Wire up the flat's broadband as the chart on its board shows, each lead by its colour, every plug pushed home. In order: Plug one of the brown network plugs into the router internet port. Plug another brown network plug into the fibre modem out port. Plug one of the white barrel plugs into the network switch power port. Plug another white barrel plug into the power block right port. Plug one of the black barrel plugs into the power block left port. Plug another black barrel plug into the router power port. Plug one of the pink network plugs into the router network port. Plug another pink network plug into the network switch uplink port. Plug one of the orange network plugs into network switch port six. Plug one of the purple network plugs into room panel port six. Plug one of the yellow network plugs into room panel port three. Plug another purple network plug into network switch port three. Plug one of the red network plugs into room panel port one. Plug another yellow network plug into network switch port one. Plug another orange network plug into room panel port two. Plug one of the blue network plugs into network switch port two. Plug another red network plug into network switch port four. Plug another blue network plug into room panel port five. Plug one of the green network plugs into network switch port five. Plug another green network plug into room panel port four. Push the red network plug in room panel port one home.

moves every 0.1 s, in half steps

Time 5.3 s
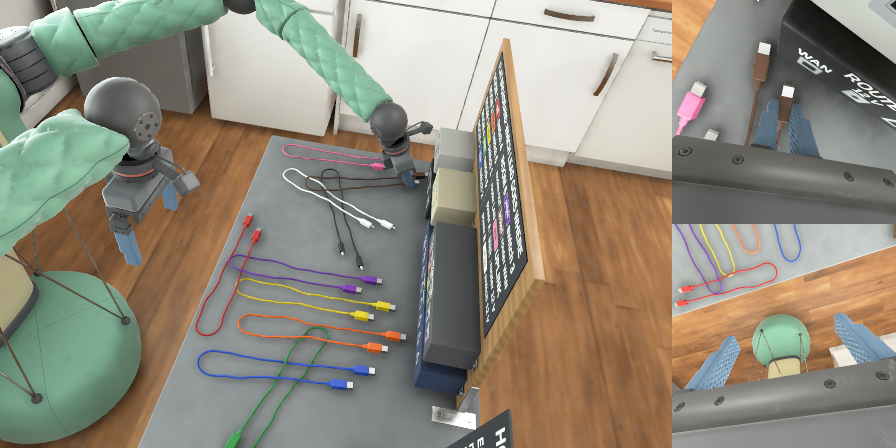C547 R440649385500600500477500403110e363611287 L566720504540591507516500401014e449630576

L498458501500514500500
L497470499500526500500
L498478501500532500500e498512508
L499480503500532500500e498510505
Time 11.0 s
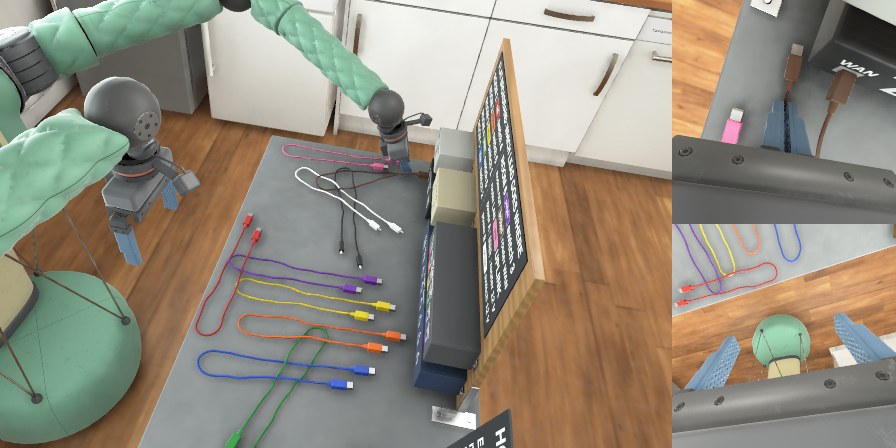C547 R440649385500600500477500403110e363611287 L565721515541591499497500400003e444633586

L450496505e489498517
L458496503498500501511e492496511
L473498501
L487498501
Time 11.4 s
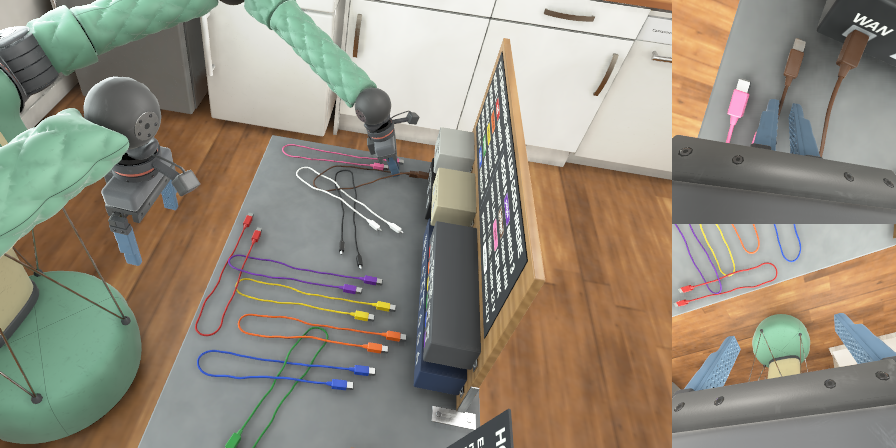C547 R440649385500600500477500403110e363611287 L558721515541591498496500400014e440632592

hold
L499492498500498500508
L500478500501498502500
L502462499502498504500
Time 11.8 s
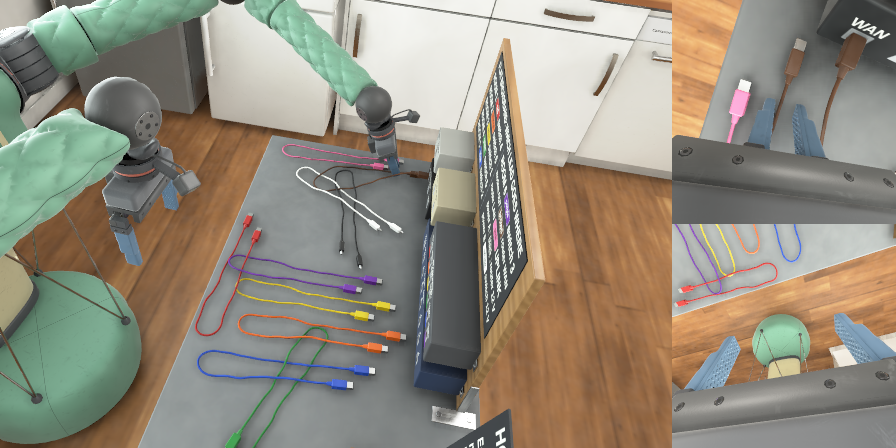C547 R440649385500600500477500403110e363611287 L558719515540592499497500400022e440631592

L512454500500494509500
L524458503500492512500
L531468503500492512500
L533476502501494511500
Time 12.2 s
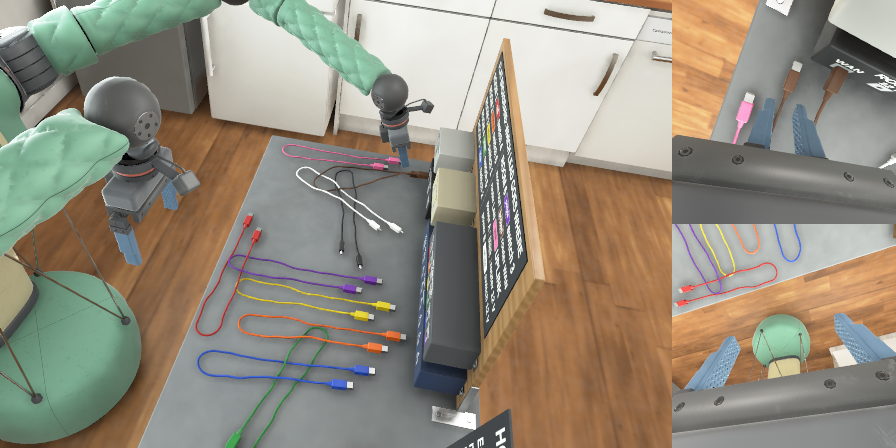C547 R440649385500600500477500403110e363611287 L563712516533595501503500400022e443630587

L520484503501496506500
hold
hold
hold
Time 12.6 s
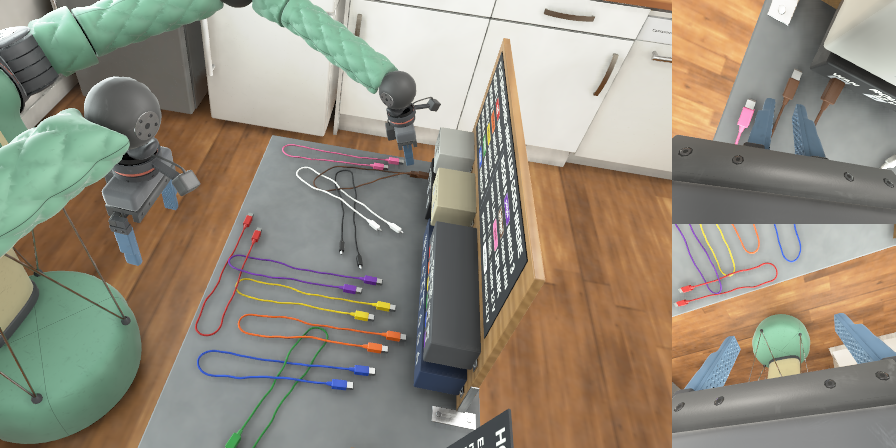C547 R440648385500600500477500403110e363611287 L565711516531595501504500400022e444630584

L512510493500510500500e519514472
L524526489500522500500
L524540489500524500500
L518542495499520498500
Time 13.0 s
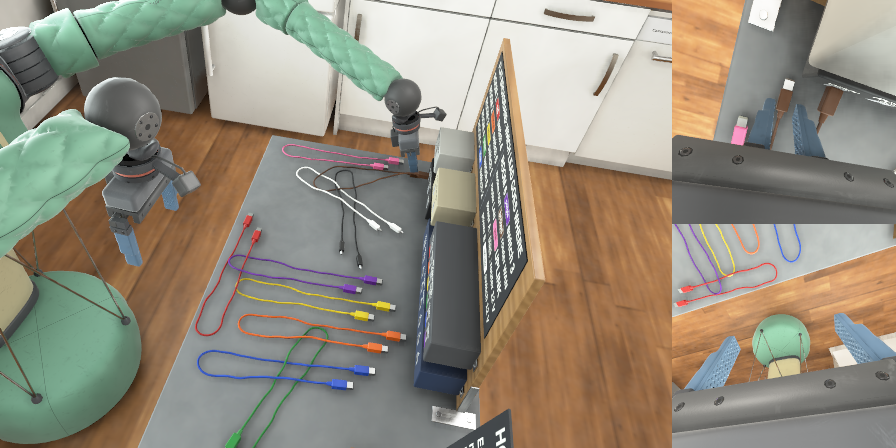C547 R440649385500600500477500403110e363611287 L570717515530595497491500400022e447633582

L511532499501512497500
L504520500
hold
L499500498500500500500
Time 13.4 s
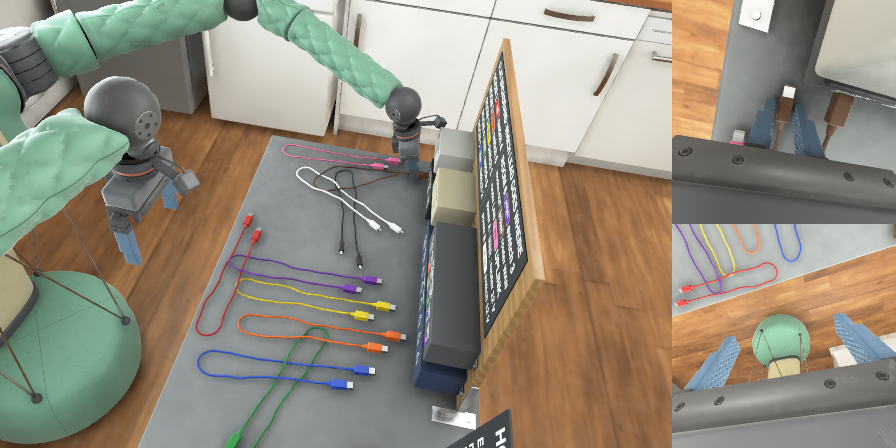C547 R440649385500600500477500403110e363611287 L571721515531595496487500401022e448636581

L499496498
L497496499500500500478
hold
hold
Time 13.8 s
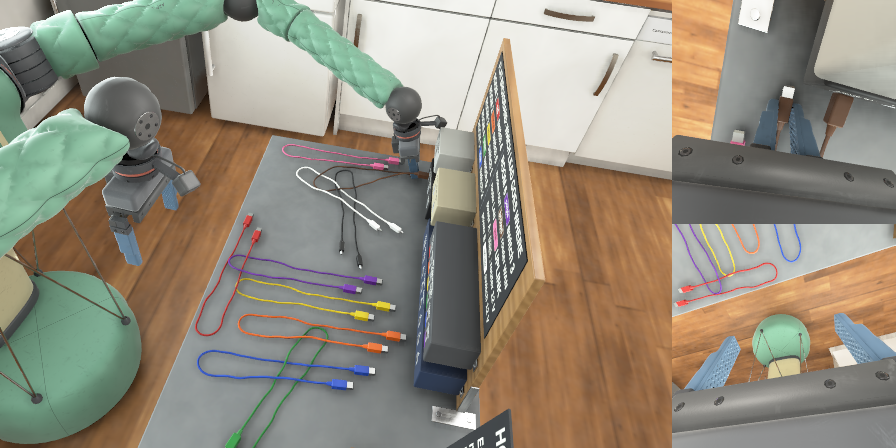C547 R440649385500600500477500403110e363611287 L571721515531595496487500401015e448637581

hold
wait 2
L493484499
L485464501e502488495
L481438499e496474497
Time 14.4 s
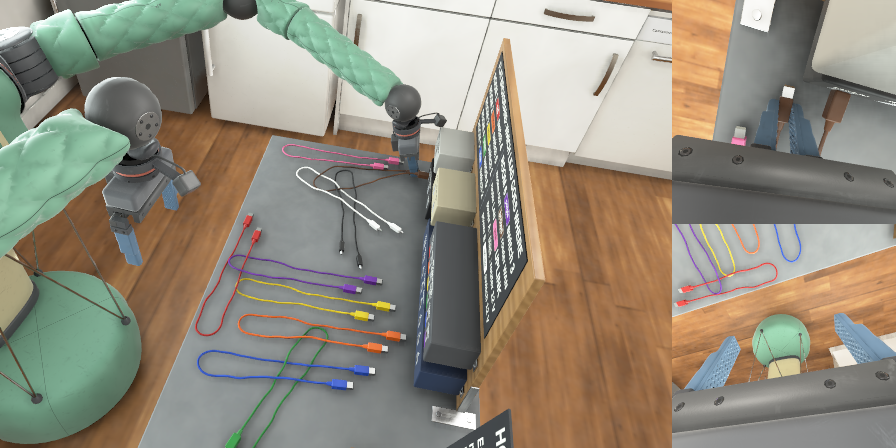C547 R440649385500600500477500403110e363611287 L570719515531595496487500401014e447635582

L482416492500502500500
L480404481501504502500
L475404466501504502500e500466484
L475412454500504500500
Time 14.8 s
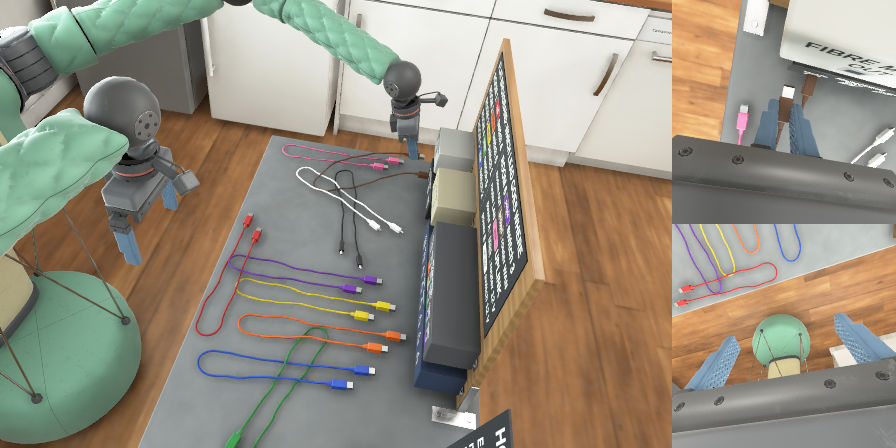C547 R440649385500600500477500403110e363611287 L566701511531595495485500401014e444627583

L484420450500504500500
L502442458
L522474474
L527498487
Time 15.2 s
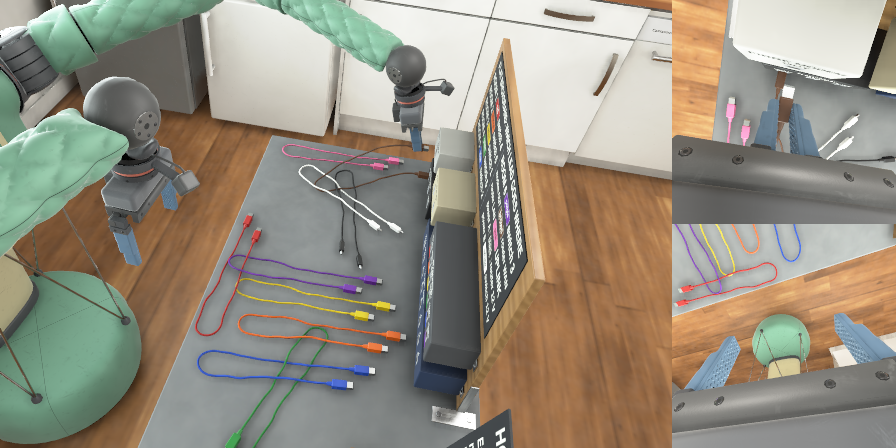C547 R440649385500600500477500403110e363611287 L566690503530595495483500401014e446622579

hold
L503496501
hold
hold
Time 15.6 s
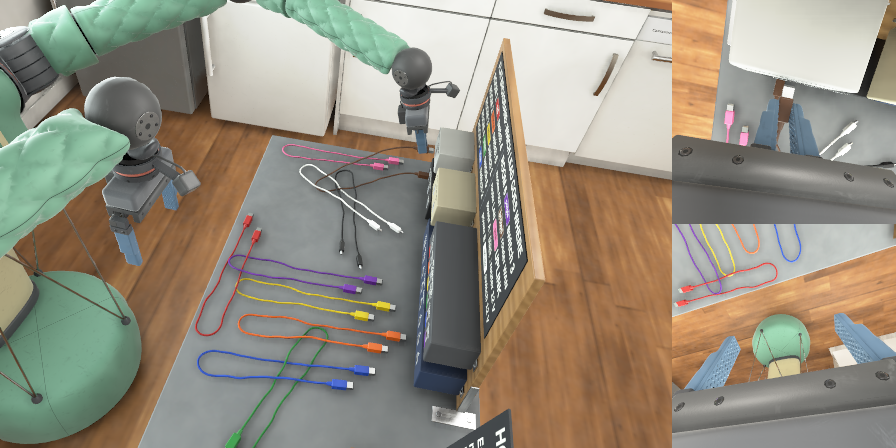C547 R440649385500600500477500403110e363611287 L569691503530595495483500401014e447623577

hold
L499498498
L501498497499500498500
L504498498498500496500e511506483
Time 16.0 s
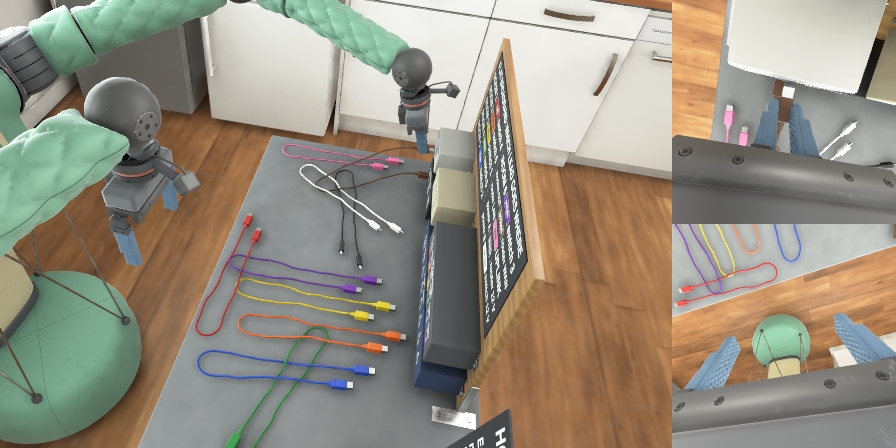C547 R440649385500600500477500403110e363611287 L569691502531595495483500401014e447623577

L506496499
L508494498
L509496495
L509496495
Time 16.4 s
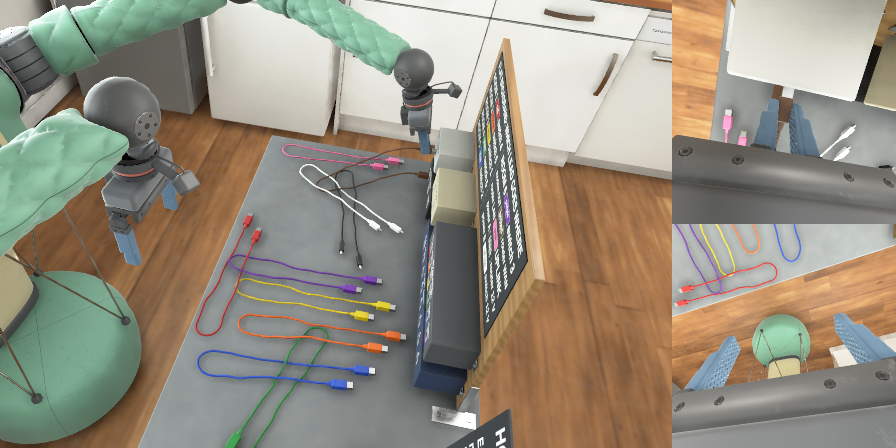C547 R440649385500600500477500403110e363611287 L571691502532595494483499401014e448623575

L510496497
L512496498
L512496498501500497500
L514496497
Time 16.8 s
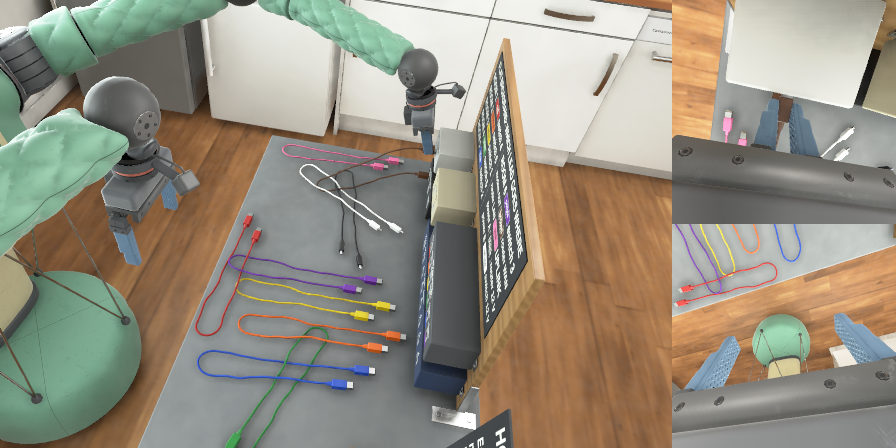C547 R440648385500600500477500403110e363611287 L572691502530595494483500401014e449624573

L516496496
L519496497
L517496498
hold
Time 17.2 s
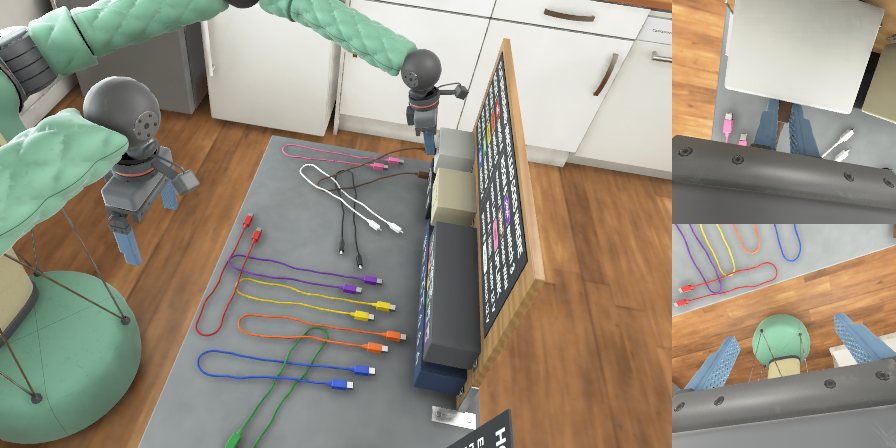C547 R440648385500600500477500403110e363611287 L573691502530595495483500401014e450624572

L512496498
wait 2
L506496499
L502496499499500494510
L499496498499500494508
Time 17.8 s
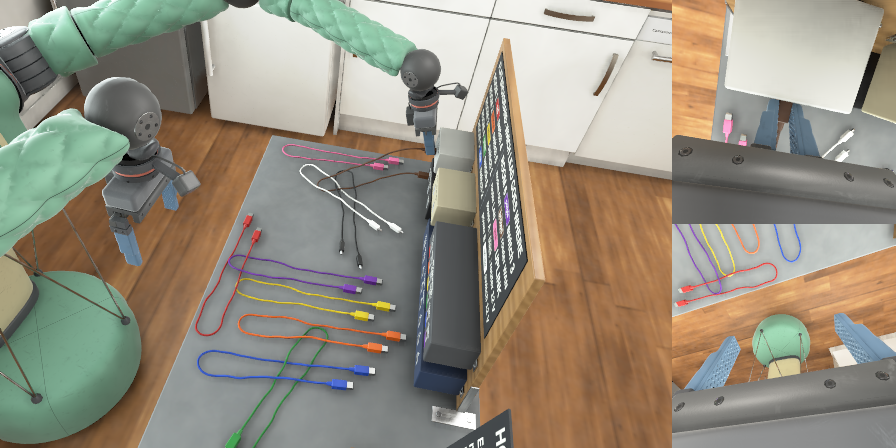C547 R440649385500600500477500403110e363611287 L573691502531595495483500401017e449624572

hold
L496494500499500498500
L492488502
L483464502499504498500e502492495
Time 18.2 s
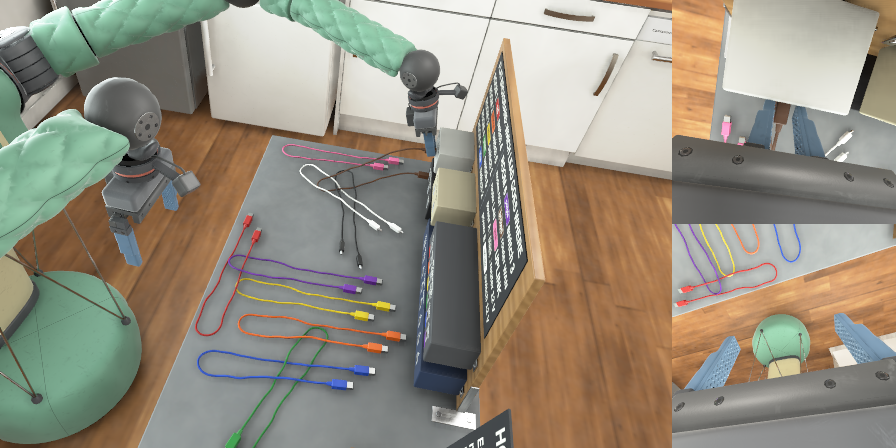C547 R440649385500600500477500403110e363611287 L574691501532595494483500401022e449624573

L471442498499510498500e493482504
L449450478501518497500e489484513
L432484455501524497497e491500516
L425516443498528496500e495510516
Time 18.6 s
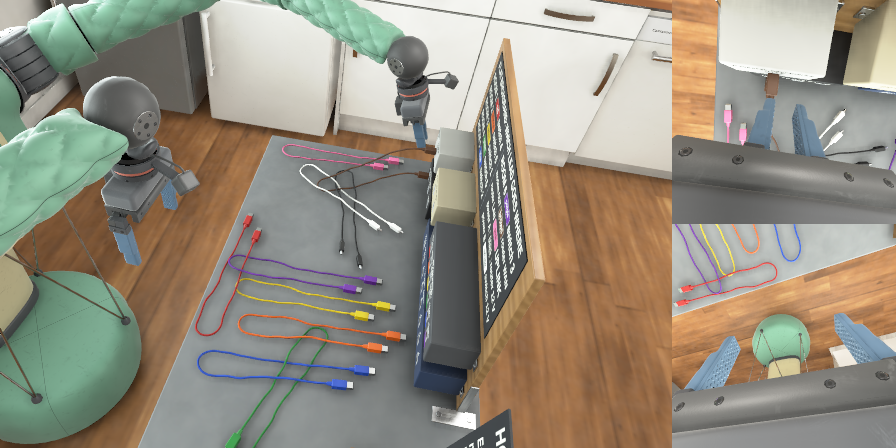C547 R440648385500600500477500403110e363611287 L564683498533594491472500404022e445619579

L426536436498528496500
L428544435498528496500
L426546431498530496500
L428542435498530496500e508520498
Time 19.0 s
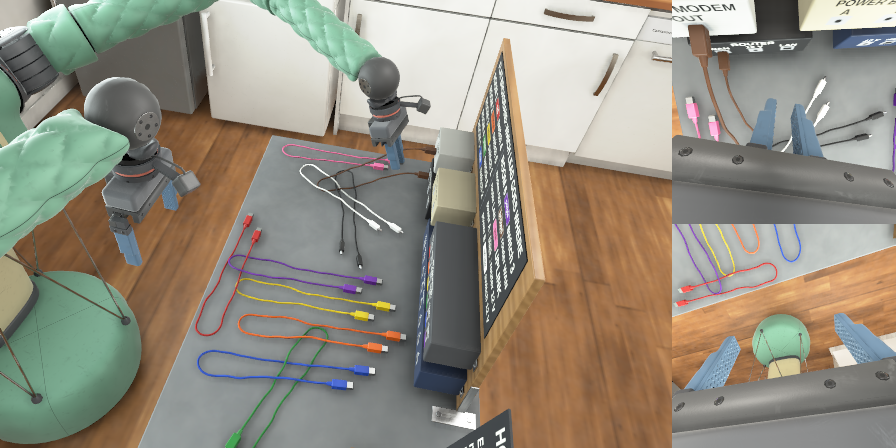C547 R440649385500600500477500403110e363611287 L550692484533593483453500412019e443623584

L429542437498528496500e510518492
L431548440497528499500e511524492
L442558445497528499500e517536489
L474562462496524497500e522540481
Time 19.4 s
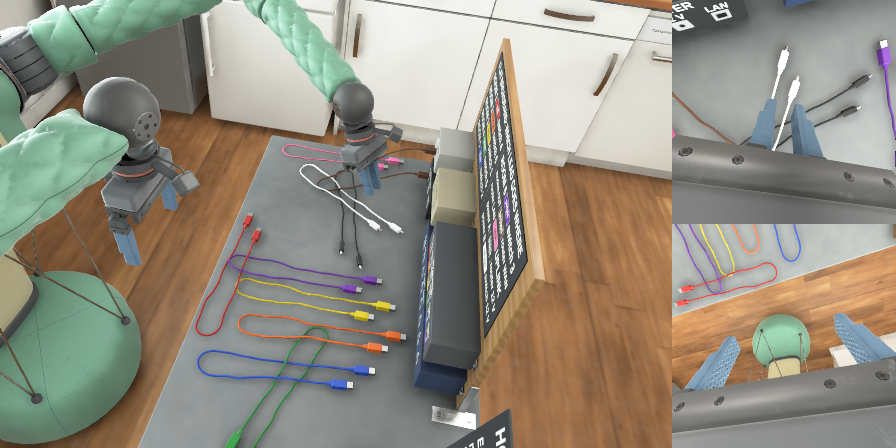C547 R440649385500600500477500403110e363611287 L536702472530592475436500423019e444626584

L500562475498520496500
L508540489499512498500
hold
hold
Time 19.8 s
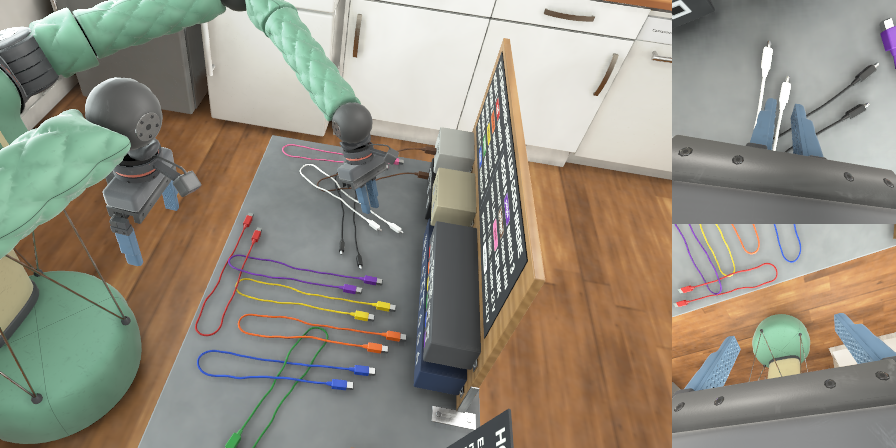C547 R440649385500600500477500403110e363611287 L537711468529591472429500429019e446631582

hold
hold
L500498500
hold
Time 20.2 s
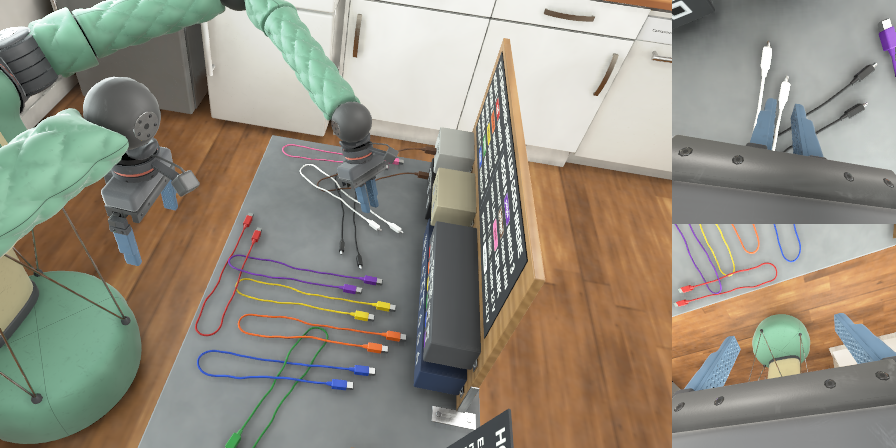C547 R440649385500600500477500403110e363611287 L537711468529591471429500429019e446631582

L500498500
hold
hold
L503514494
L509530488
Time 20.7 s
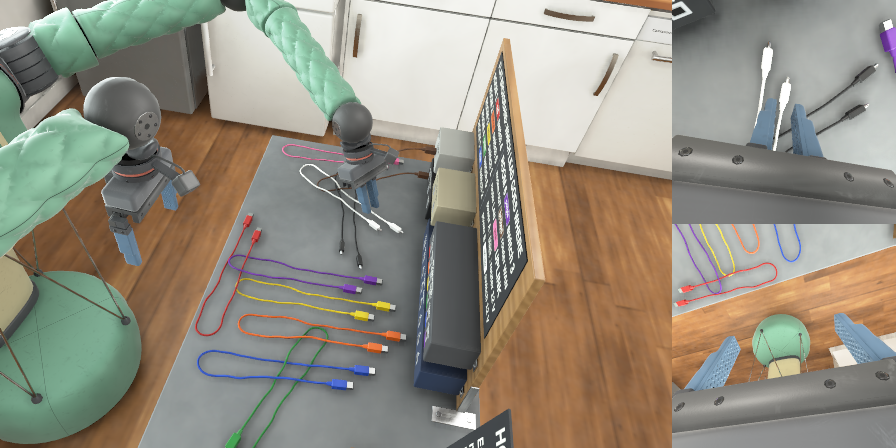C547 R440649385500600500477500403110e363611287 L537711468529591471429500429019e446631582

L512542484
L511538487e521522468
L507526492500498500500
L503514494
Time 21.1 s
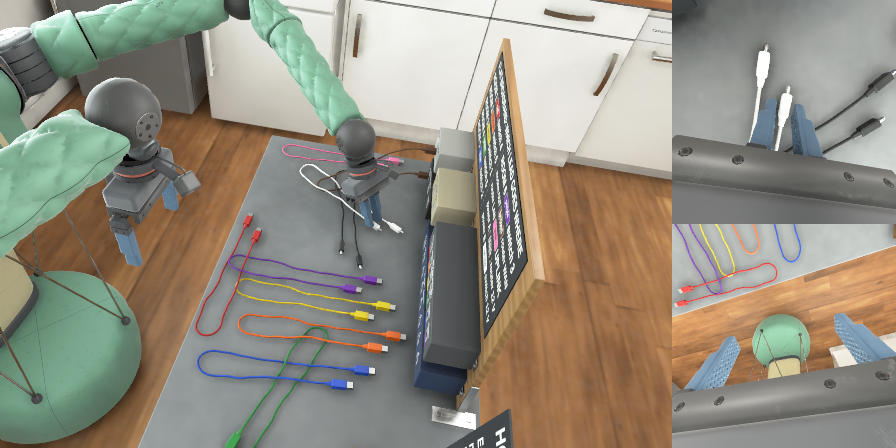C547 R440649385500600500477500403110e363611287 L540720466529591472429500429019e449635578

L501506497
hold
hold
L497496499500500500481
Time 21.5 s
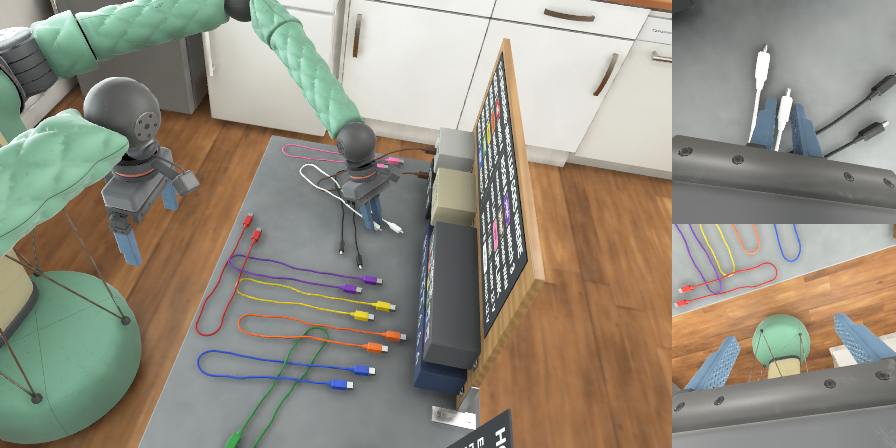C547 R440649385500600500477500403110e363611287 L540721465529591472430500429019e449635577

hold
hold
hold
L498494501
L499476498
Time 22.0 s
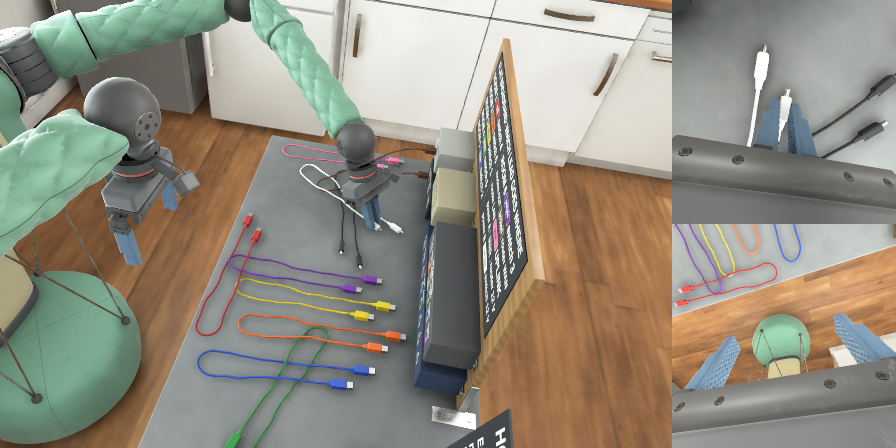C547 R440649385500600500477500403110e363611287 L540721465529591472430500429011e449635577

L503458496500496500500
L510454485500484500500
L519462476500472500500e519476451
L523474467500468500500
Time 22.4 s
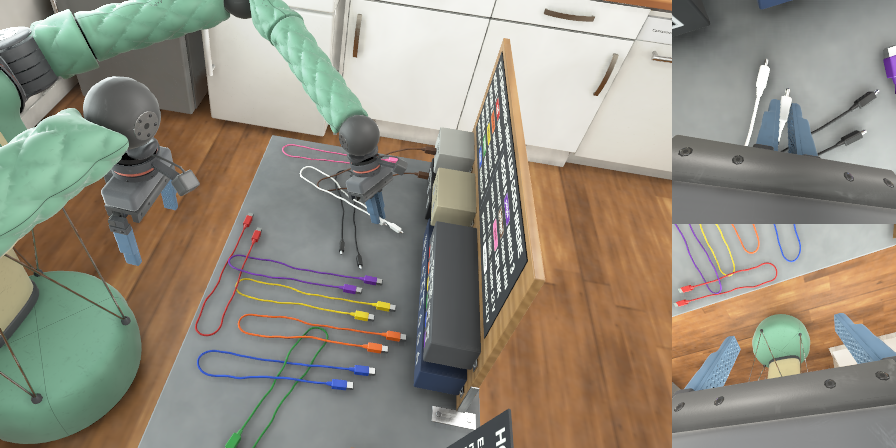C547 R440648385500600500477500403110e363611287 L543714462531591475438500422011e450631574

L526480465500466500500
L527488467500466500500
L528484464499464498500
L530484463501464497500e526492422
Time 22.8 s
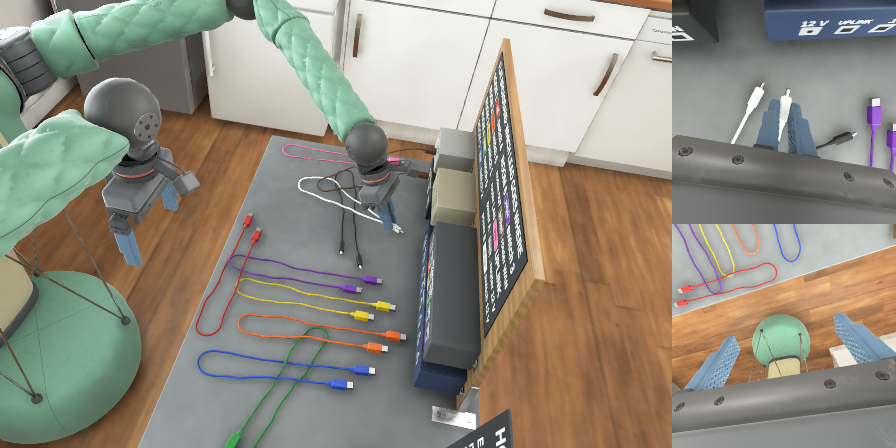C547 R440649385500600500477500403110e363611287 L549711455537591483459499409011e454627563

L528486464502466499500e524492419
L530488463500470500500e525502418
L533496464500474500500e523512421
L531508474500484500500e521520434
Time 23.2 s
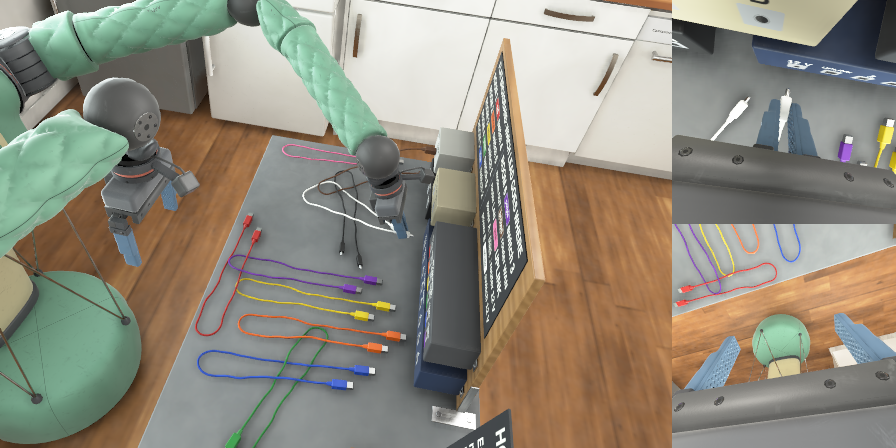C547 R440649385500600500477500403110e363611287 L555710447539592492480500402011e458625549

L525518484e517528452
L514512497e512528473
L503504501499500498500
hold
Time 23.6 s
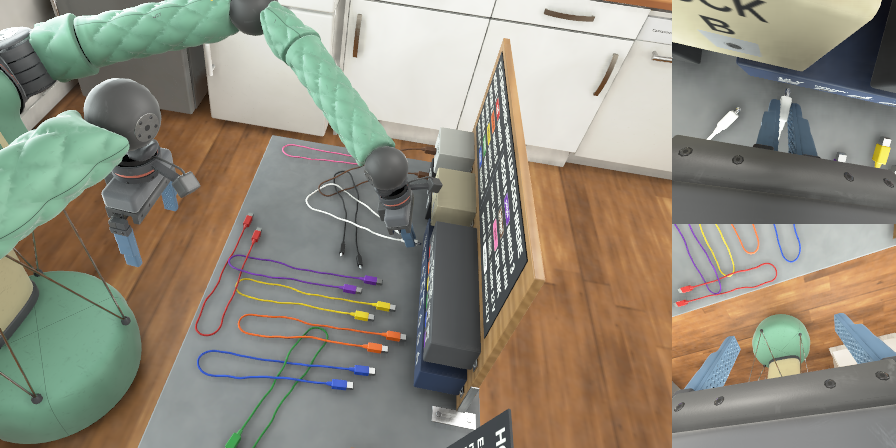C547 R440649385500600500477500403110e363611287 L559713445540591493482500402011e459627544

hold
hold
hold
hold
L497496504
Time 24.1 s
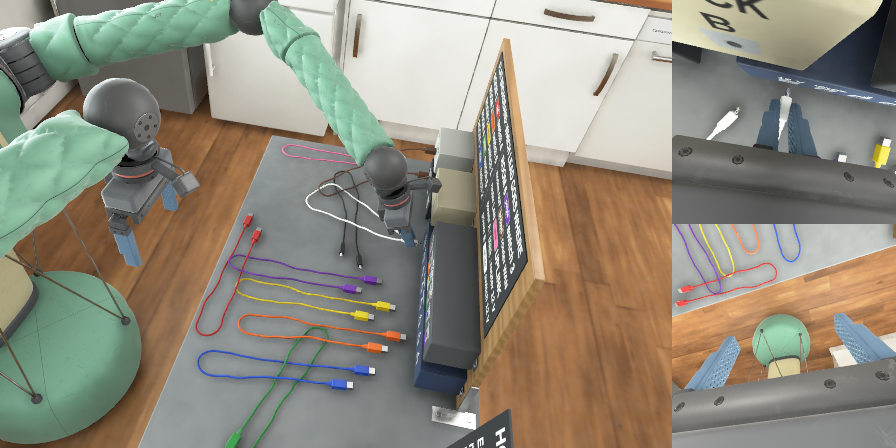C547 R440649385500600500477500403110e363611287 L559713445540591493482500402011e459627544

hold
hold
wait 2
L498494501500496504500
L500492500500492509500
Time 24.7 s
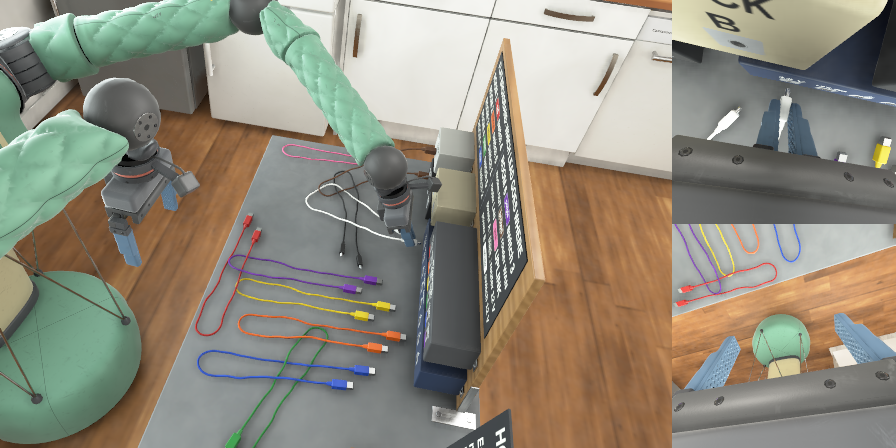C547 R440649385500600500477500403110e363611287 L559712445539592493483500401011e459627544

L504492500
L509496500
L512496500
L509496500
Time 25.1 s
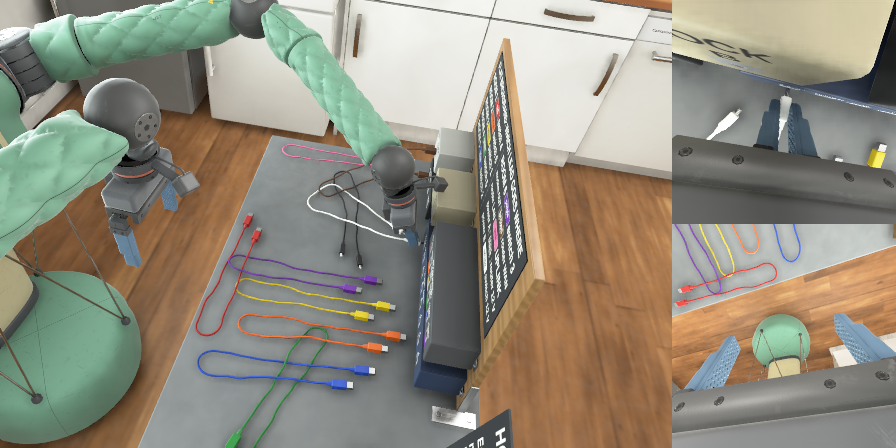C547 R440649385500600500477500403110e363611287 L561712445536593494486500401011e460628542

L510494501
L512494500
L515496499
L516496500
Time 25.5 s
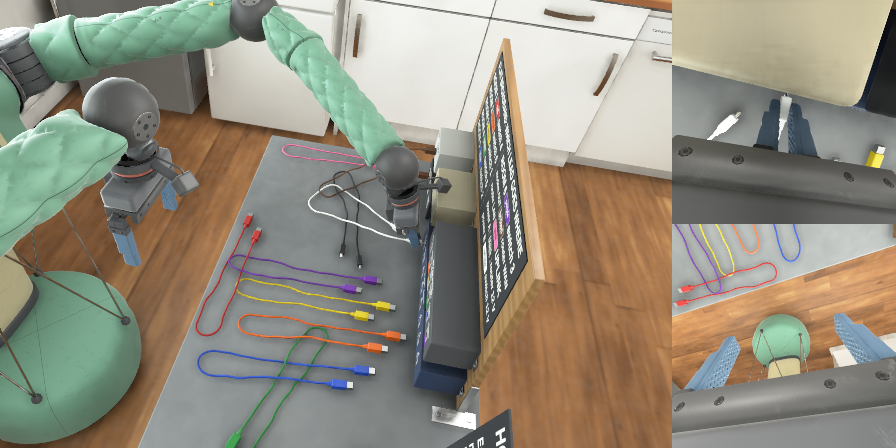C547 R440648385500600500477500403110e363611287 L562712445535594495486500401011e461629540

L516496500
hold
hold
L516496500
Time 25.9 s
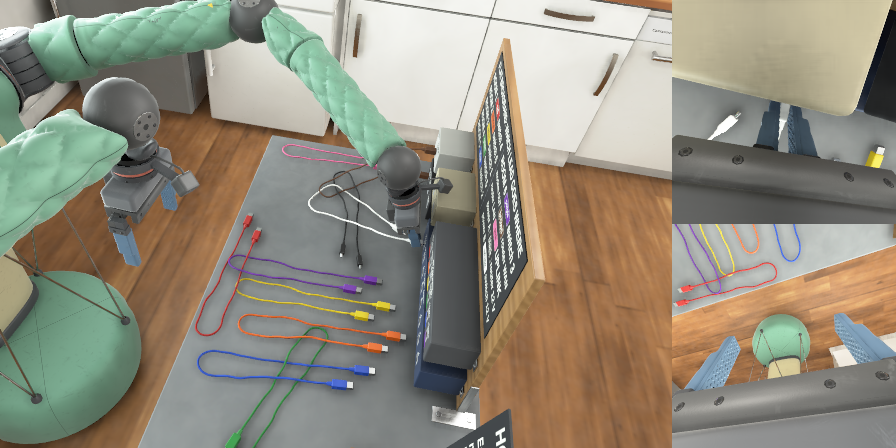C547 R440649385500600500477500403110e363611287 L562712444534594495486500401011e461630539

L518496499
L521496500
hold
L518496499
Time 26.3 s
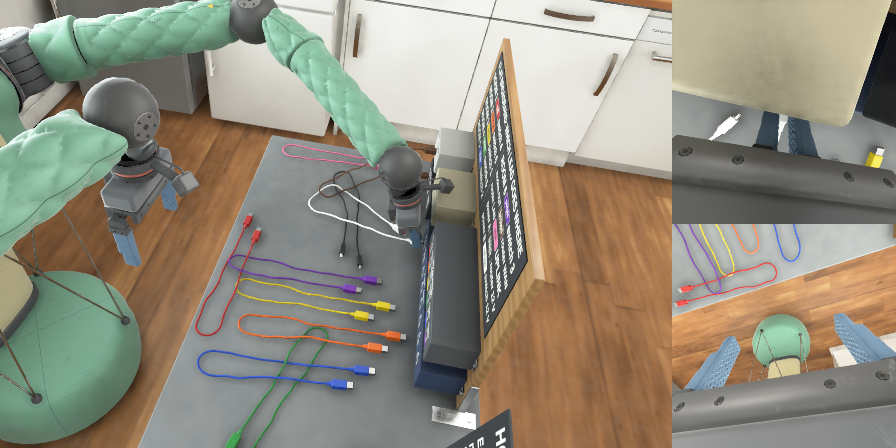C547 R440649385500600500477500403110e363611287 L563712444534594495486500401012e461630539

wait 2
L518496499
L520496498
L522496499
L520496498
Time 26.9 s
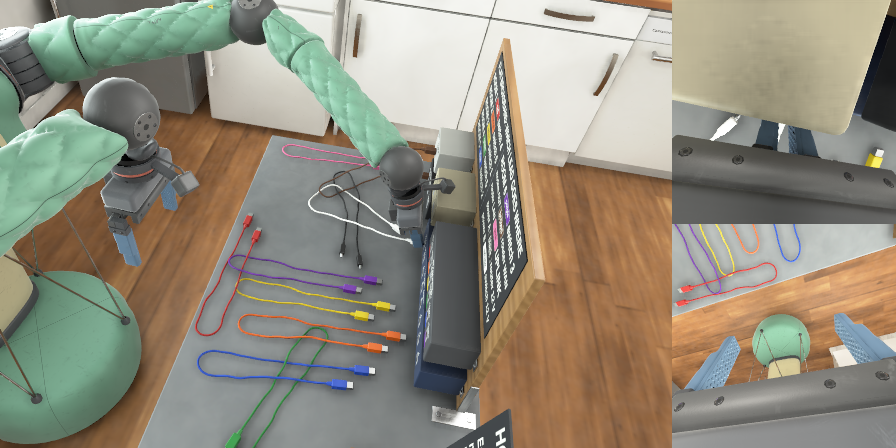C547 R440649385500600500477500403110e363611287 L563712444534594495486500401012e461630538

hold
hold
hold
hold
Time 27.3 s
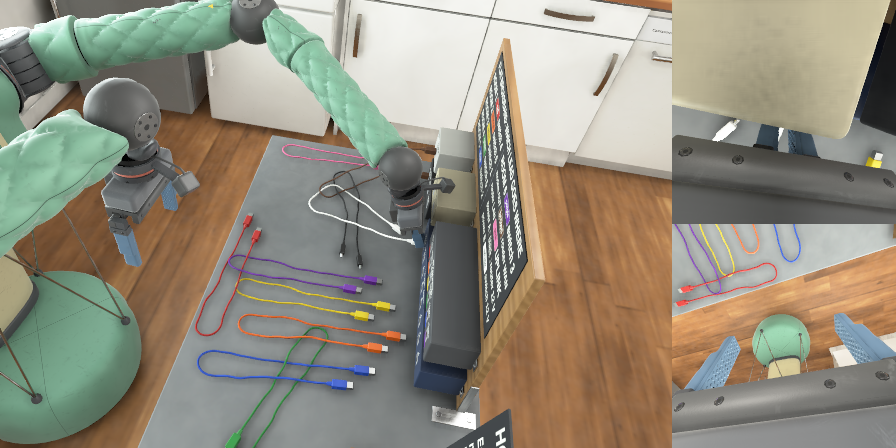C547 R440649385500600500477500403110e363611287 L564712444536593494485500401011e461630539

hold
L503496501
L496496502500498500510e503504485
L495496503499498498508
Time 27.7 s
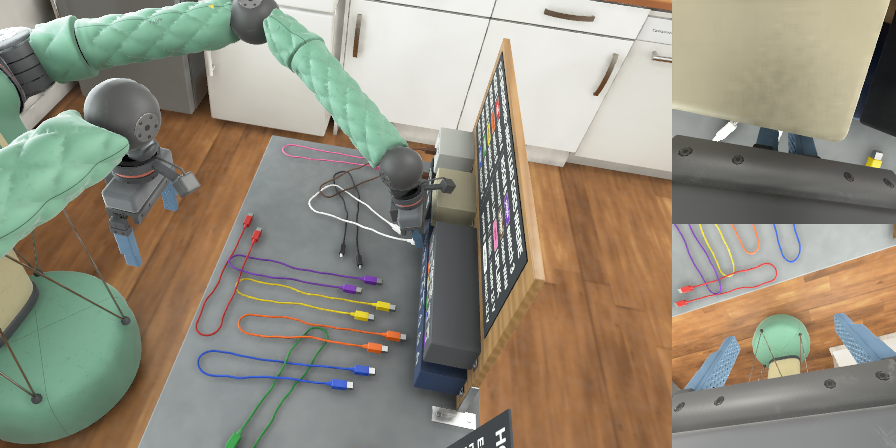C547 R440649385500600500477500403110e363611287 L564712444536593494486500401011e461629539

hold
hold
L495496503
L484500504501502497500
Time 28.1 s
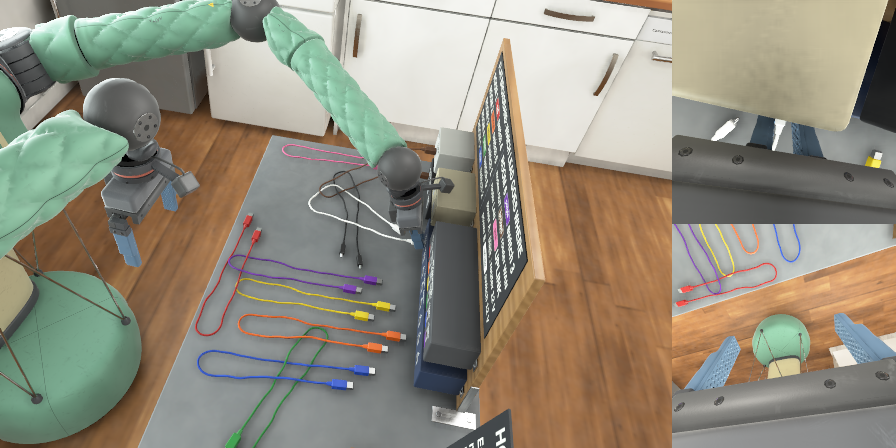C547 R440649384500600500477500403110e363611287 L564712444537593494486499401019e461628539

L472506506500504496500
L465508508500504496500
L468506508500504496500
L481502506
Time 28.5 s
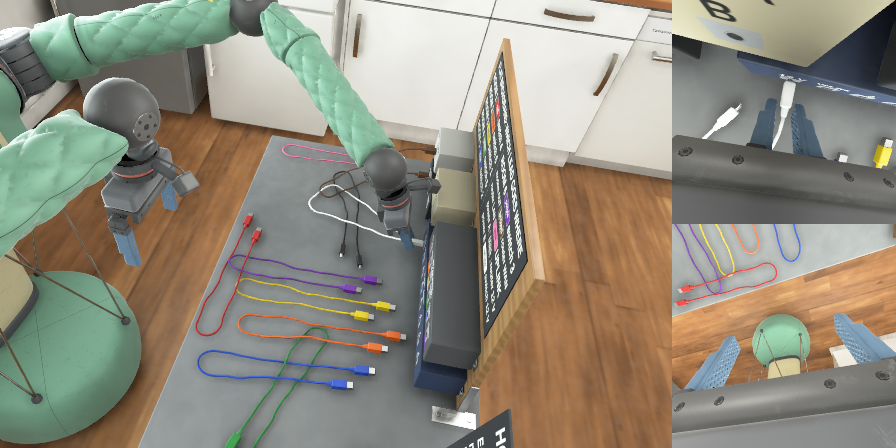C547 R440649385500600500477500403110e363611287 L558714445540592493483500401019e459627545

L491500505
hold
L498498501500500500481
hold
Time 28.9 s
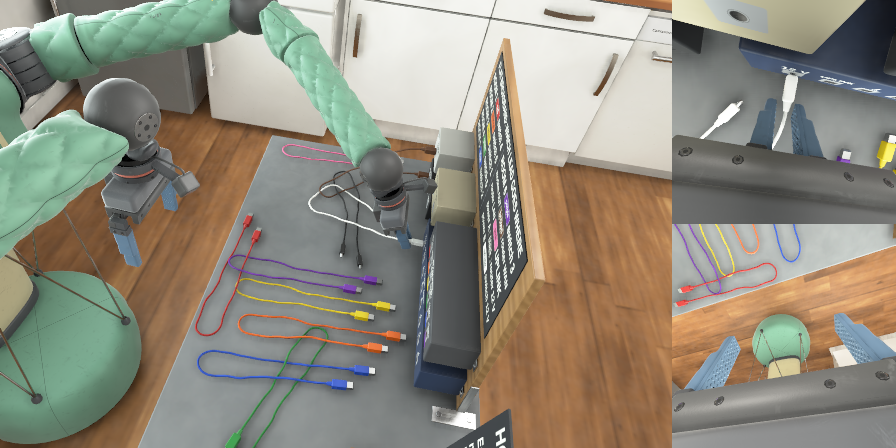C547 R440649385500600500477500403110e363611287 L557714446540592493483500401019e459627545

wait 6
L498494501
hold
hold
L497494499499500498510
L497494499499500498505
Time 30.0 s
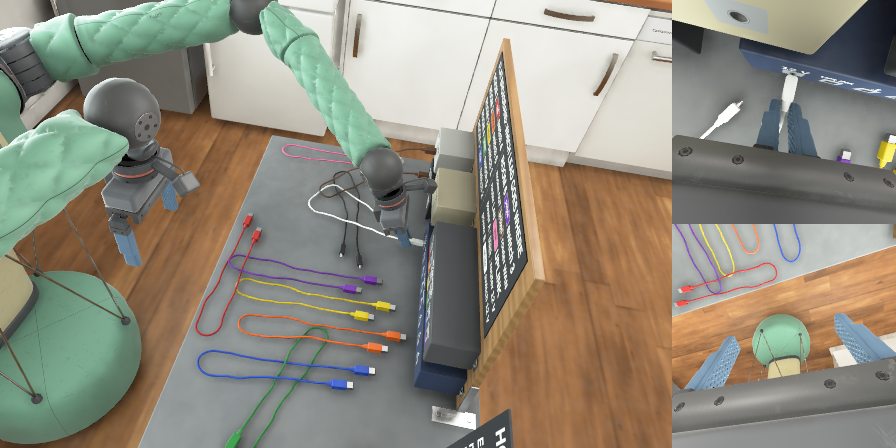C547 R440649385500600500477500403110e363611287 L557714446540592493483500401011e459627545

hold
hold
L495498503
L493500504
